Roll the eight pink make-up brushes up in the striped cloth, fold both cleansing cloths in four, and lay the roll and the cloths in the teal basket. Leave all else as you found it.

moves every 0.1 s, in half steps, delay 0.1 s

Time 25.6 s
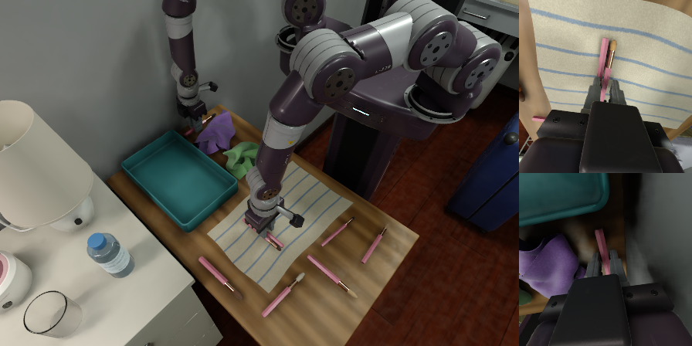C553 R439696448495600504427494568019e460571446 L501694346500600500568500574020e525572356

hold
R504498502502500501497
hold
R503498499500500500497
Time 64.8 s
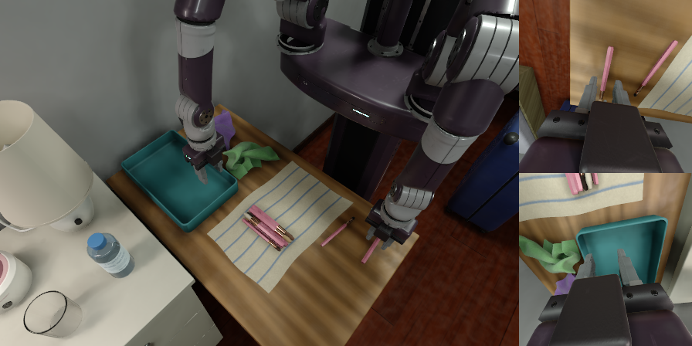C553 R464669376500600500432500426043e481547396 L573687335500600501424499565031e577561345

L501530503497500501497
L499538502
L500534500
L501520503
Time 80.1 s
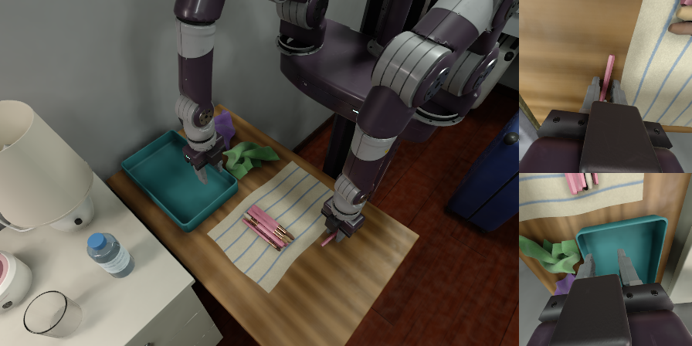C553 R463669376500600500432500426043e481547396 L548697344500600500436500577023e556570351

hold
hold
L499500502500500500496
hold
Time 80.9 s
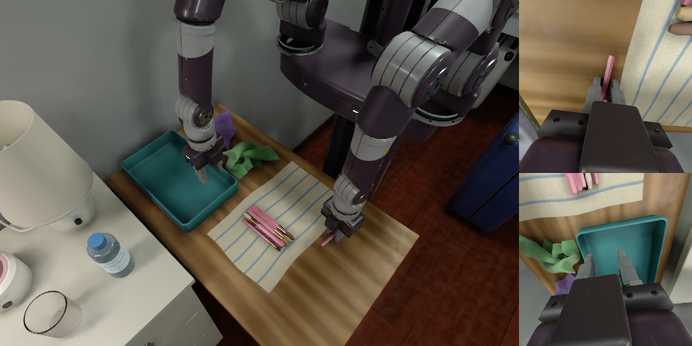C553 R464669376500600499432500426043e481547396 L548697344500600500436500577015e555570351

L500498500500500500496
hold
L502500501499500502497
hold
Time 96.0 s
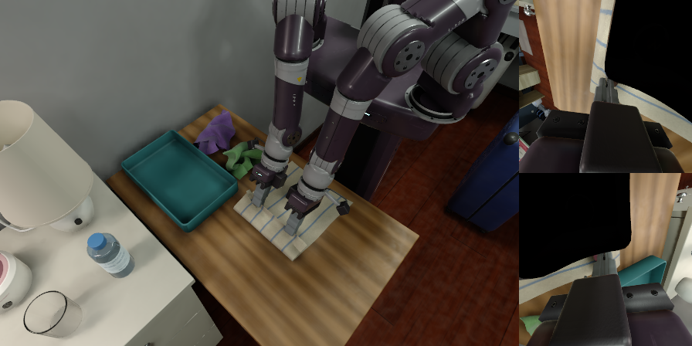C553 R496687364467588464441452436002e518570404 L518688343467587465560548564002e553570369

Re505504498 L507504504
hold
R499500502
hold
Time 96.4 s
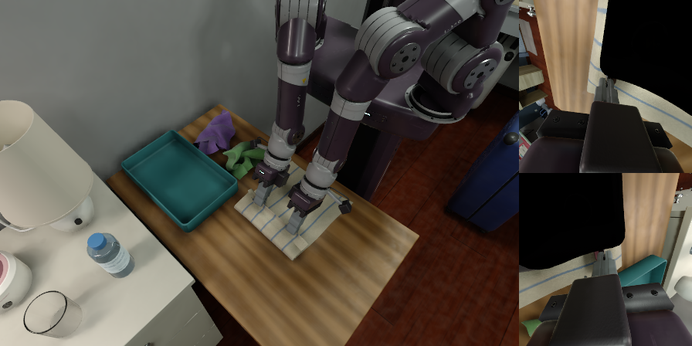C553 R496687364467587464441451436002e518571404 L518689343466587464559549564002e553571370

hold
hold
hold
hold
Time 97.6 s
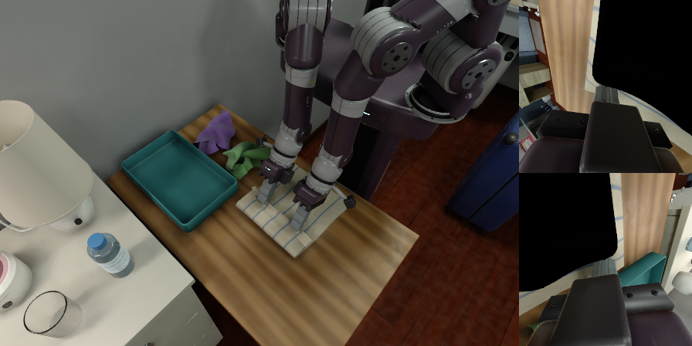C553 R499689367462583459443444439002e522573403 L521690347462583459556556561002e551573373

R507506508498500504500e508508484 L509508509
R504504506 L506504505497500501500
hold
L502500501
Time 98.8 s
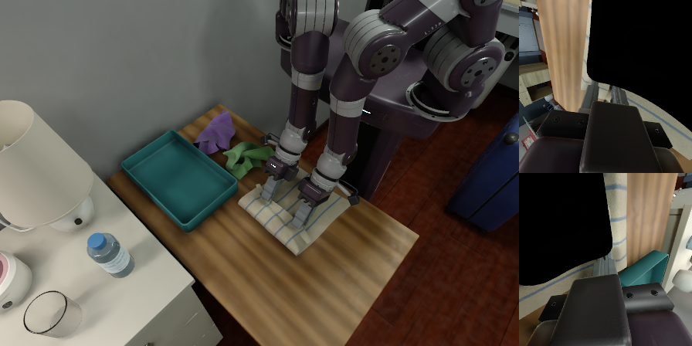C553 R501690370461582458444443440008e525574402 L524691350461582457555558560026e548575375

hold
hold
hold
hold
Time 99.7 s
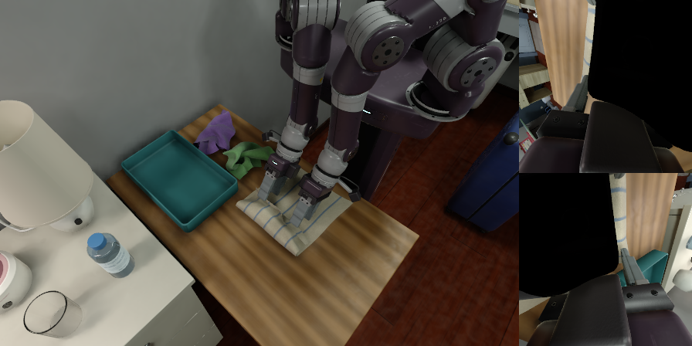C553 R503686370465585462442448437055e524568402 L524687351465586462558552563056e549569374

R488474485525500477500 L487474487525500477500
R485476481526500475514 L485476481526500475515
R482482482528500476500 L483482480526500475500
R484486483527500478503 L484486483525500477500
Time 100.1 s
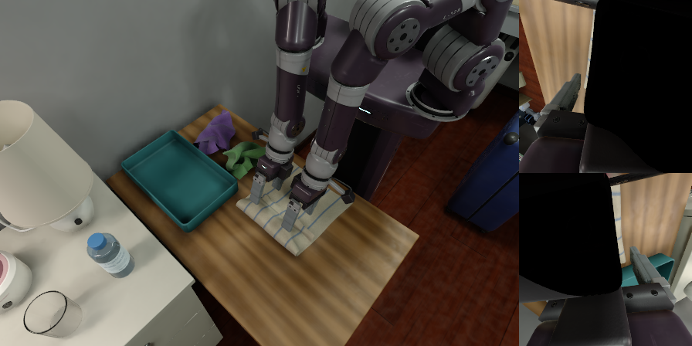C553 R500681367481596479435471430086e515559396 L521682348481596479566528570087e546559365

R487498487521500481500 L487496487521500481500
R489508490513502487500 L489506490515500488500
R492508489512502490500 L491510491512498490500
R494508490512500490500 L493510492510500489503
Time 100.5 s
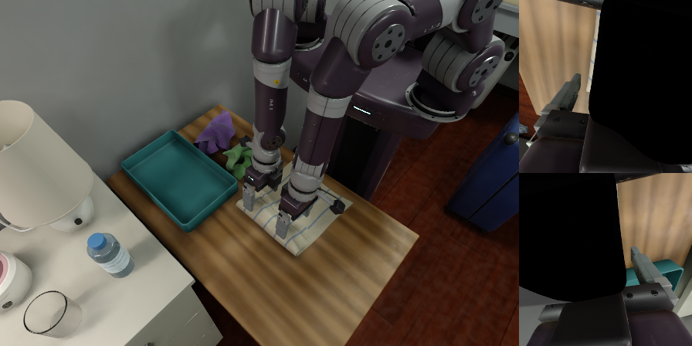C553 R497681364492599492432488427089e506556382 L518683345492599492568511573087e536557356

R496510496507500490500 L496510494507500490500
R497506496502500496500
R499498497
L501496503
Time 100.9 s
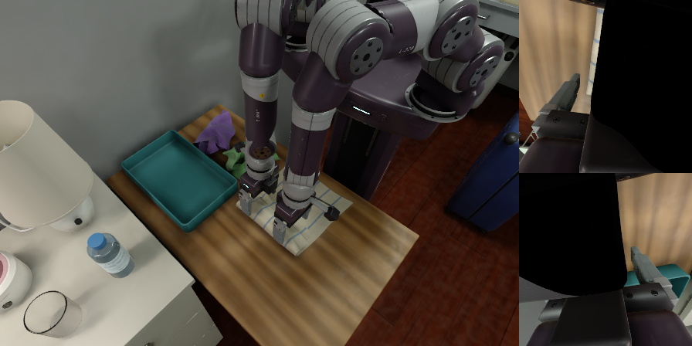C553 R496683363496600495432494427089e503557378 L518685344497600496568506573090e530558352

Le510502503
Le510502503
L500498500e510502503
Le512502504
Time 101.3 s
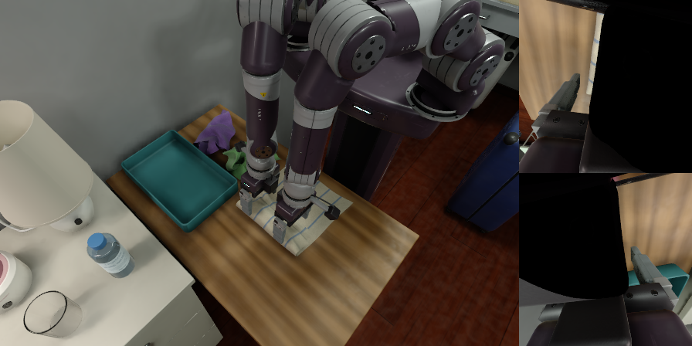C553 R496683363495600495432493427089e503557378 L518685344496600495568506573090e531558353

L503498504501500498500e508502502
Le504502500
hold
Le504502500
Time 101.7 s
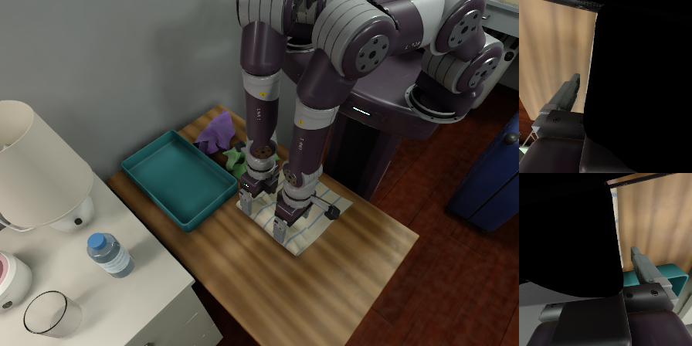C553 R496683363495600495432493427089e503557378 L517684344496600496568506573090e532558353

L503500504
L503500504502500501500e508504502
L503498504e513504502
hold
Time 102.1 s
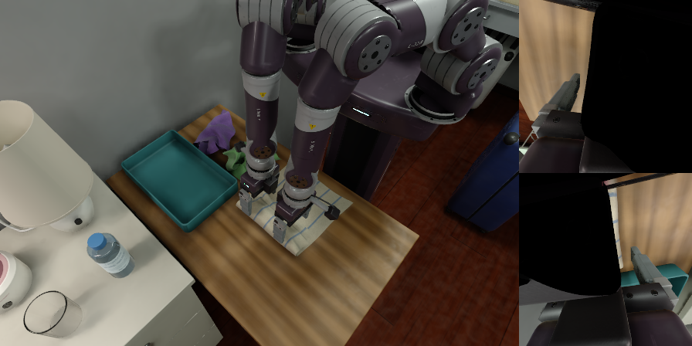C553 R496683363495600495432493427089e503557378 L517685344495600496568506573090e534559354

hold
hold
hold
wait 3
Re500502509 Le525508513
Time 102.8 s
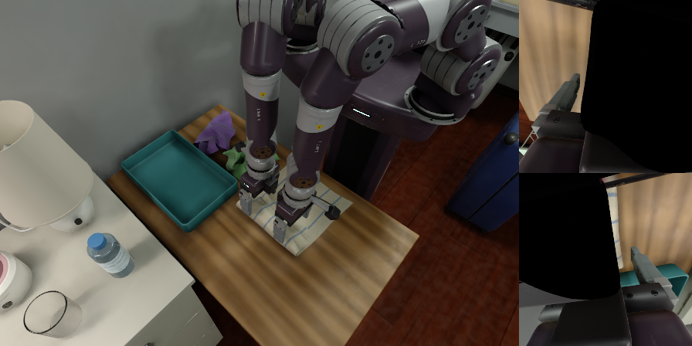C553 R496683363495600495432493427089e503557378 L518684344495600496568506573090e534559354

Re502502510 Le525508513
Re501504512 Le525508513
Re502504514 Le525508513
Re503504517 Le525508513
Re504506522 Le525508513
Re506506528
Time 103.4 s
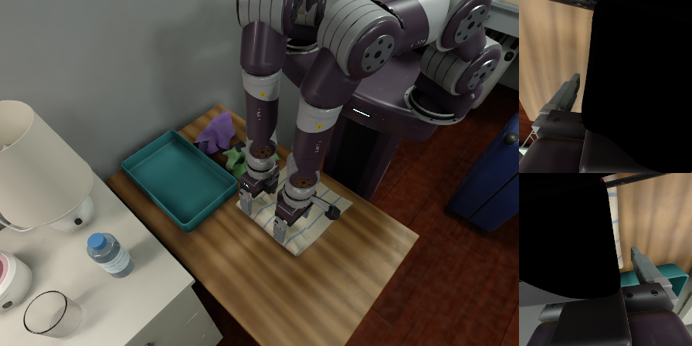C553 R496683363495600495432493427089e503557378 L518685344496600496568506573090e536559355

R501498503e509510536
R498510499504500497500 L500510500504500497500
R493532496508500493500 L495532497508500493500
R494546495509500491500e492556516 L494544495508500493500e484548483
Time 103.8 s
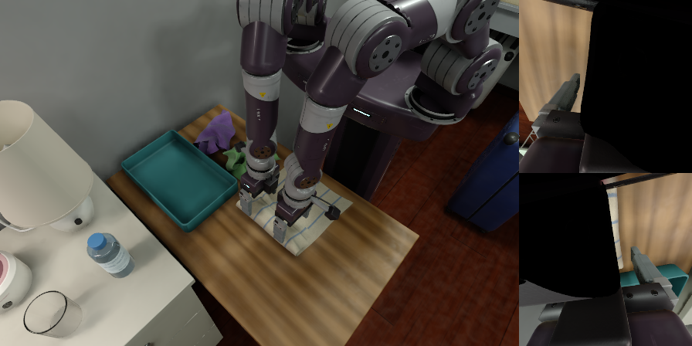C553 R496685363497600496432495427089e501560376 L517686344497600497568504573090e534563353

R496538494507500495500 L496540496504500496500
R500524500e509536527 L504524502
Re512518530 L501504503
Re512514533
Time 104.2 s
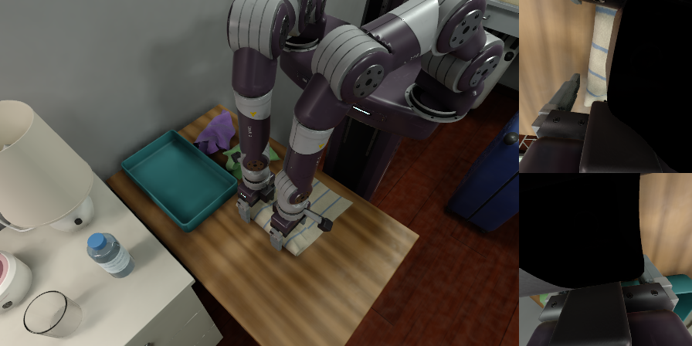C553 R495693362500600497432498427089e500567374 L517694343501600501568499573090e533569352

Re512508530
R500500500e512512530
Re512510530
Re512510530 L502500501
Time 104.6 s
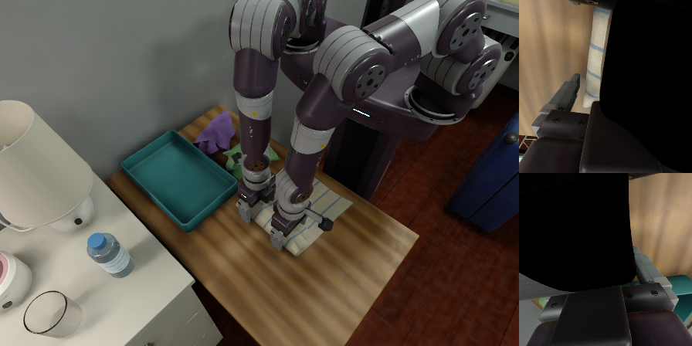C553 R495692362500600497432497427089e500566375 L517694343500600500568500573090e533569352

Re513510531
R503500504500500500495 L502498501500500500494
R503506504 L502506501497500501500
R503514504 L502514501496500504500
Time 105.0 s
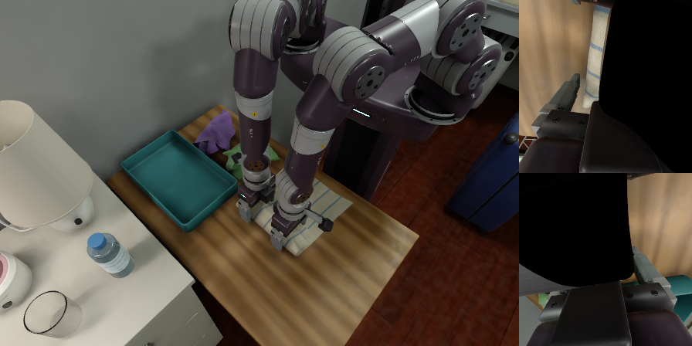C553 R495692362500600497432498427084e500567374 L517694343500600500568500573084e533569352

R503512504 L503512504
hold
hold
hold
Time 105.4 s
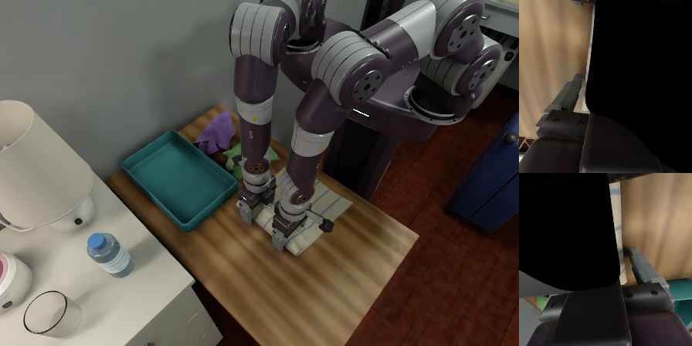C553 R495694362500600498432498427084e500568374 L517696343498600499568502573084e533571353

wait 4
R502500505
hold
hold
hold
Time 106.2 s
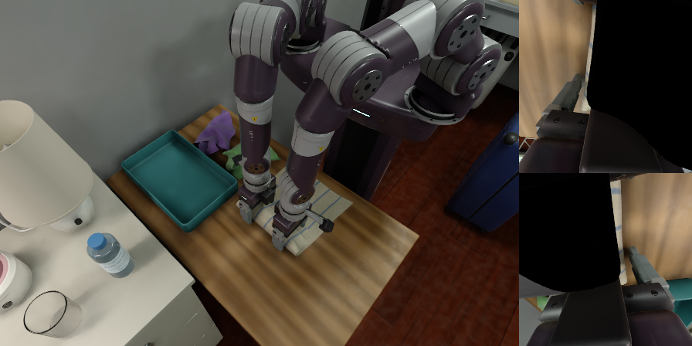C553 R495695363500600498432498427084e500569374 L517696343498600499568502573084e533571352

R503498504500500500497 L502498501500500500497
R502500505
R502500505500500500497 L501498503500500500497
hold
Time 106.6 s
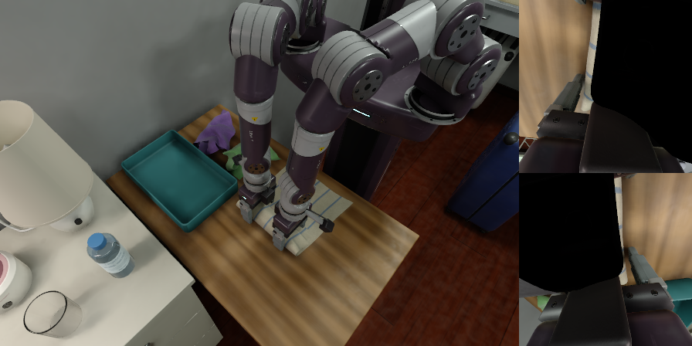C553 R496695363500600498432499427078e499569374 L517696343498600499568502573078e533571352

hold
R503498504500500500497 L502498501500500500497
hold
R502498501499500502497 L502498501500500500497
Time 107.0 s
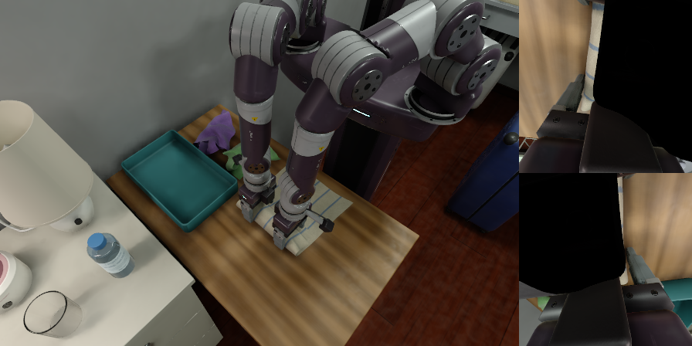C553 R496695363500600498432499427075e500569374 L517696343499600499568502573075e533571352

hold
R501500503500500500497 L501500503500500500497
hold
hold
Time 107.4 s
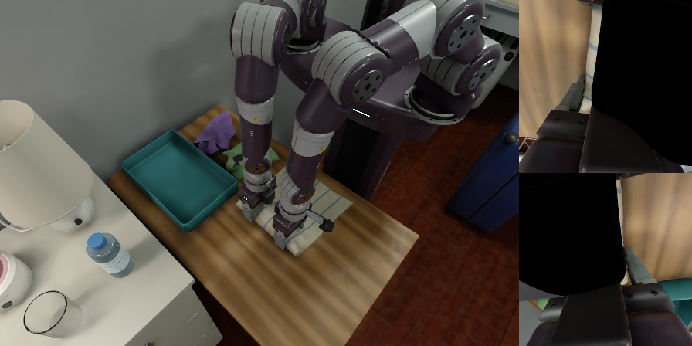C553 R496695363500600498432498427069e500569374 L517696343499600499568502573069e533571352

R501498503500500500497 L502498501498500499497
hold
R503498504500500500497 L501498503499500502497
L501498503
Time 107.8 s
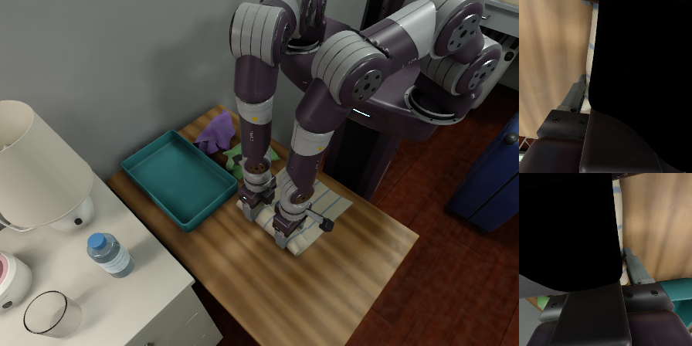C553 R496695363500600498432498427063e500569374 L517696344499600498568502573063e533571353

R501498503500500500497 L502498501500500500497
L502498501
hold
R503500504500500500497 L501498503500500500497
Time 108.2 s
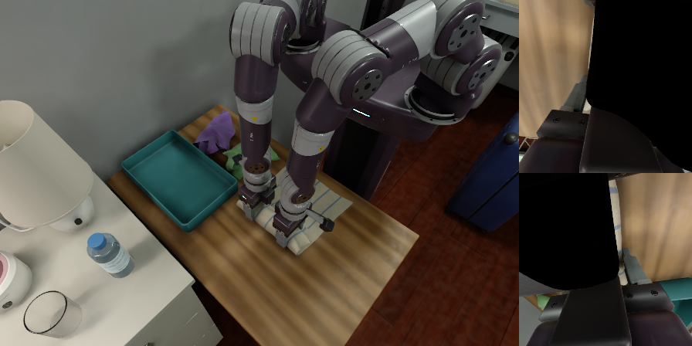C553 R496694363500600498432498427060e500568374 L517696344499600498568502573060e533571353

hold
R503498504500500500497 L501498503500500500497
hold
hold
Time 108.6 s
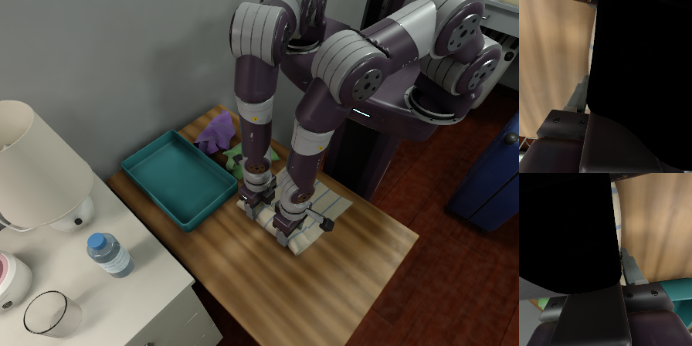C553 R496694363500600498432499427054e500568374 L517696344499600499568502573054e533571353

R501500503500500500497 L502500501500500500497
hold
R503500504500500500497 L504498502500500500497
hold
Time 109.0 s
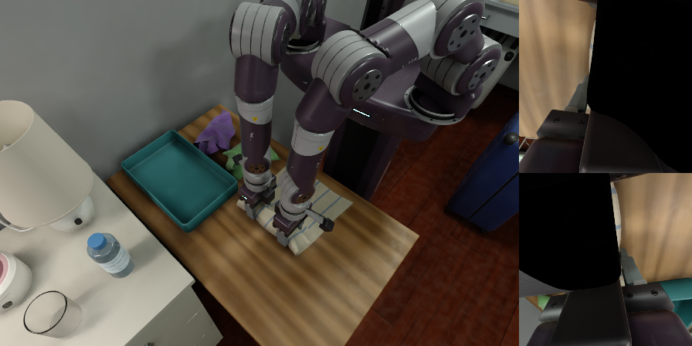C553 R496694363500600498432499427049e500568374 L517696344499600499568502573051e533571353

R503500504500500500497
hold
R501500503500500500490 L501500503500500500497
R501500503500500500497
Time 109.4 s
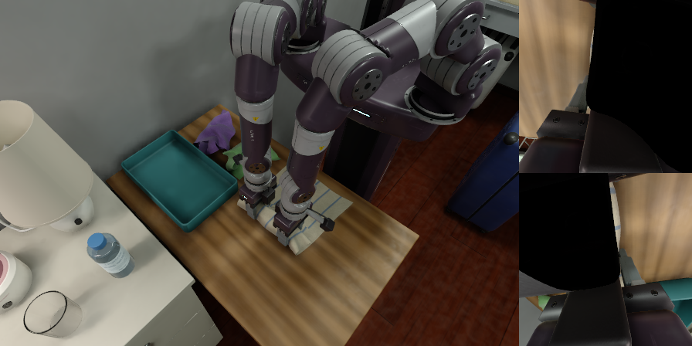C553 R496694364500600498432499426040e500568374 L517696344498600498567502574050e533571353

R500506500500502500497
R501504503500502500497
hold
R503504504500500500497 L502498501500500500497
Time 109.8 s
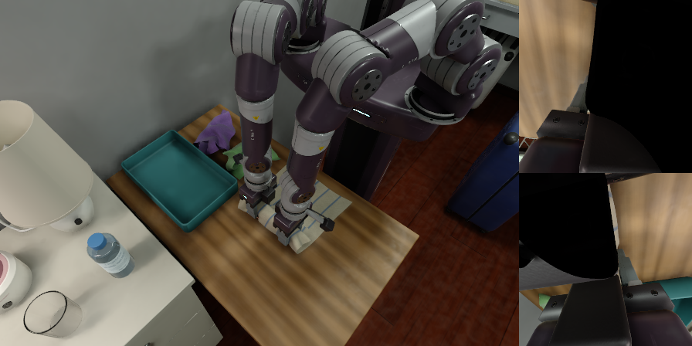C553 R496694363499600498432498427043e500568374 L517696344499600499568502574047e533571353

hold
R502504505500500500497 L501498503500500500497
hold
R502502505501500498497 L500498500500502500497
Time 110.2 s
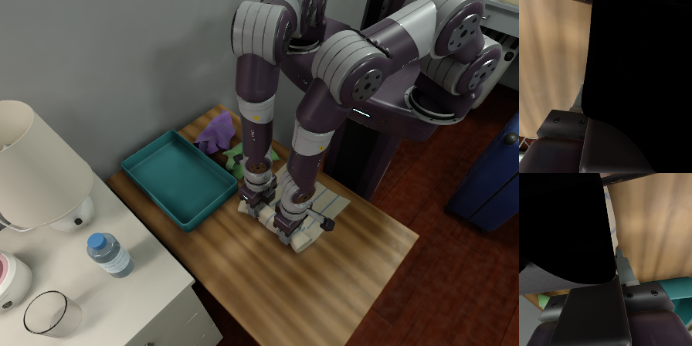C553 R496694363499600498432498427037e500568374 L517696344499600499568502574042e533571353

hold
R502504505500500500497 L501498503500500500497
hold
R504504504501500498497 L501498503500500500497
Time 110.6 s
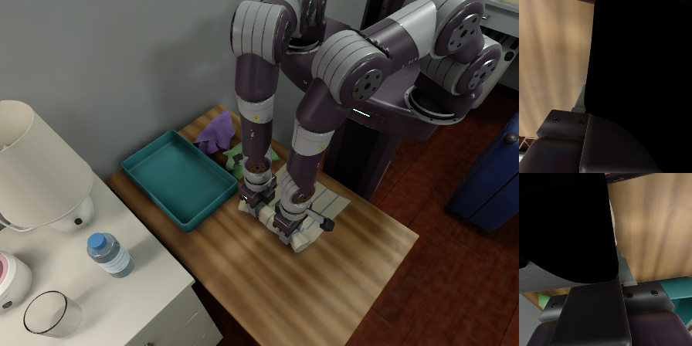C553 R496694363499600498432498427033e500568374 L517696344498600499568502574038e533571353

hold
hold
hold
R502504505
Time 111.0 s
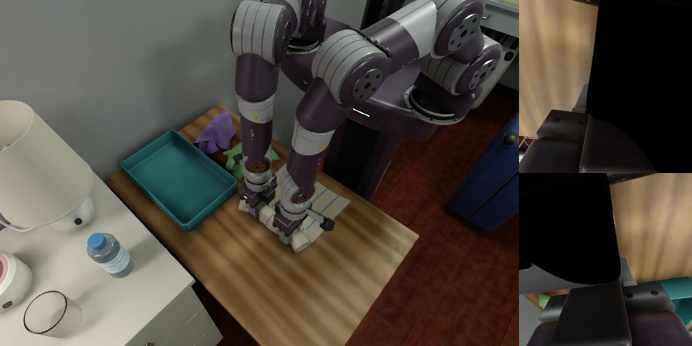C553 R496694363499600498432498427032e500568374 L517696344499600499568502574037e533571353

hold
hold
R503504504500500500500 L502500501
hold
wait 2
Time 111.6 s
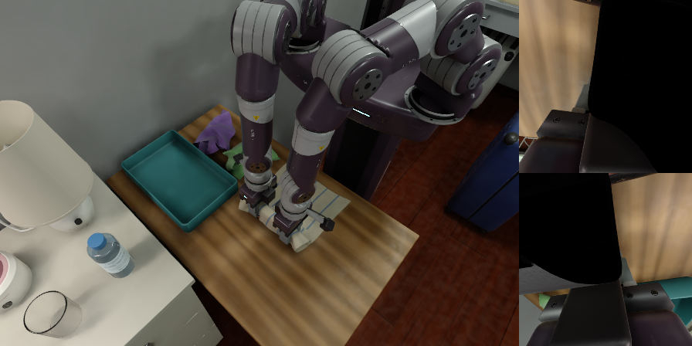C553 R496694363499600498432498427032e500568374 L517696344498600499568502574037e533571353

hold
hold
hold
hold
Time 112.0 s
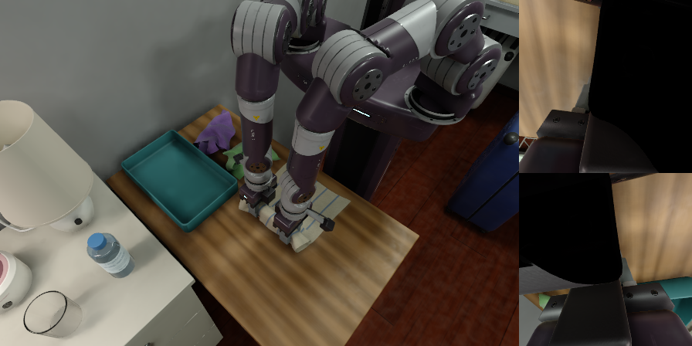C553 R496694363499600498432498427032e500568374 L517696344498600499568502574037e533571353

hold
hold
hold
hold
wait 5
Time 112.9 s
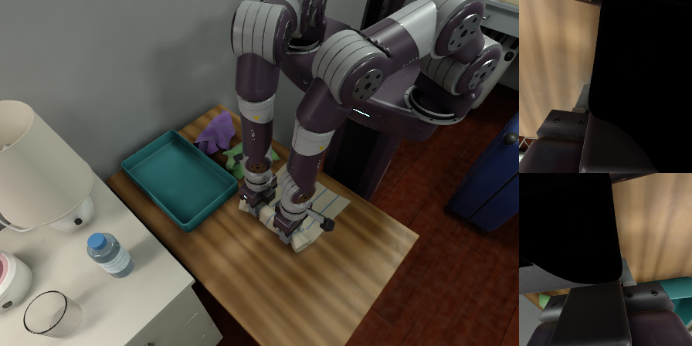C553 R496694363499600498432498427032e500568374 L517696344498600499568502574037e533571353

hold
hold
hold
hold
hold
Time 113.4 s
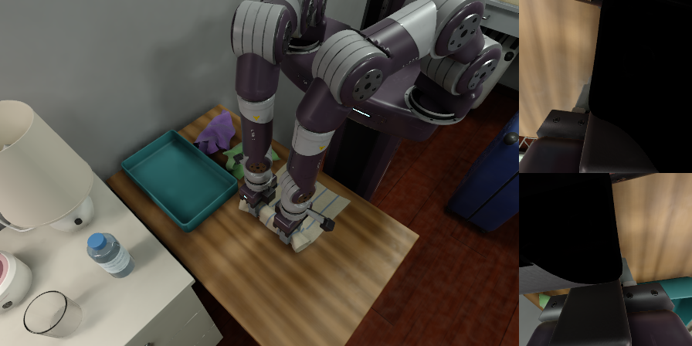C553 R496694363499600498432498427032e500568374 L517696344498600499568502574037e533571353

hold
hold
hold
hold
hold
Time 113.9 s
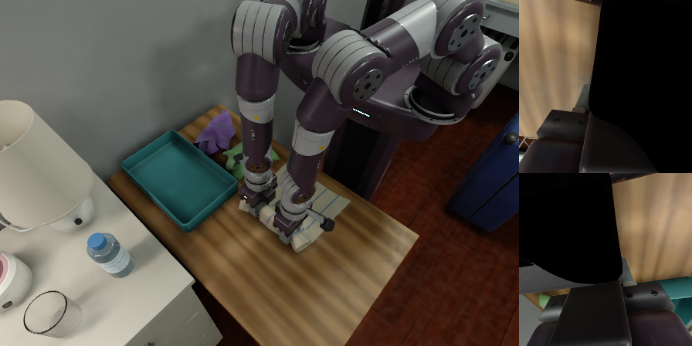C553 R496694363499600498432498427032e500568374 L517696344498600499568502574037e533571353

hold
hold
hold
hold
hold
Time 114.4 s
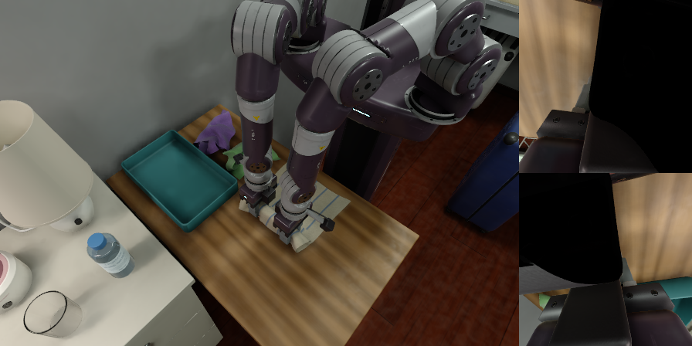C553 R496694363499600498432498427032e500568374 L517696344498600499568502574037e533571353

hold
hold
Le489498495
Le477496488
Le477496488
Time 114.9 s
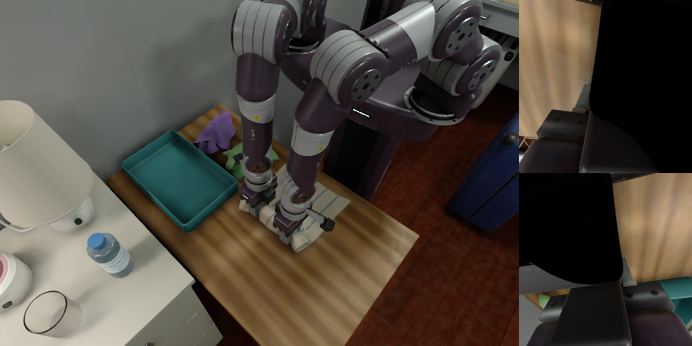C553 R496694363499600498432498427032e500568374 L517696344498600499568502574037e531570351

Le483498494
Le488500496
Le490500497
L502500501
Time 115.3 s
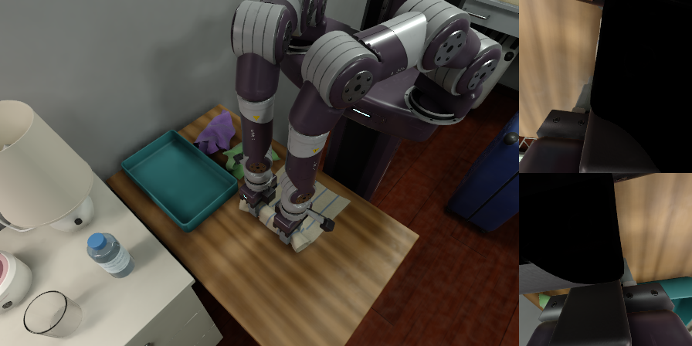C553 R496694363499600498432498427032e500568374 L517696344498600499568502574037e528569350

L502500501498502499500e494500499
Le494500499
L502500501497500501500e494500499
Le496500500
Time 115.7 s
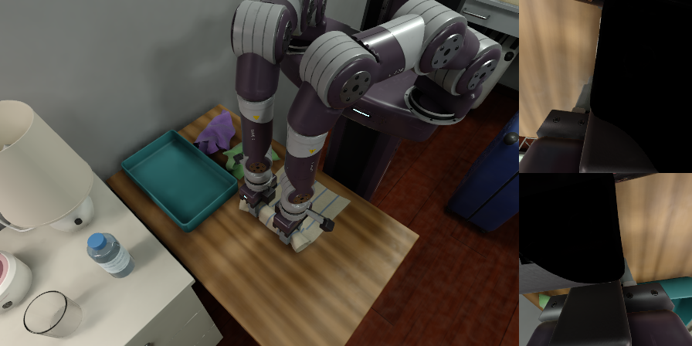C553 R496694363499600498432498427032e500568374 L517696344498600499568502573037e528569350

Le494500499
Le494500499
R499504502500500500500 L501498498e496500500
R499502497498500504500 L499498497494500504500
